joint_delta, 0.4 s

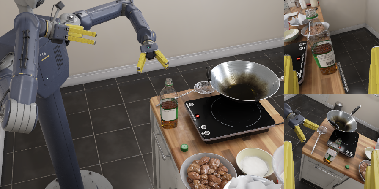R joints 104 40 -39 141 -121 99 17, 379 -67 1442, 58 70 -42, 81 -55 21, 110. L joints 62 78 -74 127 -56 14 -58, 520 228 1126, 50 -83 -23, -86 -50 -8, 110. Camera 1098 -1087 2097, -35 71 -62, 91 41 -5

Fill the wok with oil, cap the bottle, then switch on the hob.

R500500501500500500500500 L502388410407430404600501
